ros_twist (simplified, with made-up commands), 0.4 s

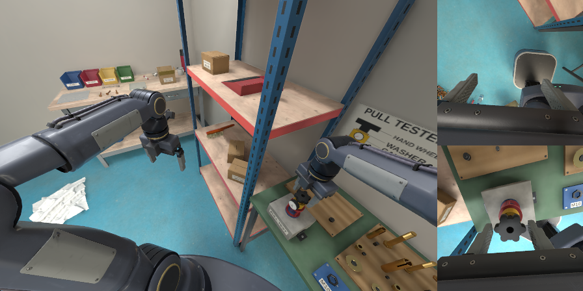R 416 -164 179, 0 0 -100, -80 -60 0, 60. L 331 315 267, 0 0 -100, 0 -100 0, 110. Base. Camera 51 28 667, 71 24 -66, 33 -95 0

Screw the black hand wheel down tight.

right_twist: {linear: {x: 0.000, y: 0.000, z: 0.001}, angular: {x: -0.02, y: 0.00, z: 2.09}}
right_gripper: {position: 0.060}
left_twist: {linear: {x: 0.000, y: 0.000, z: 0.000}, angular: {x: 0.00, y: 0.00, z: 0.00}}
left_gripper: {position: 0.110}
cmd_vel: {linear: {x: 0.000, y: 0.000}, angular: {z: 0.000}}
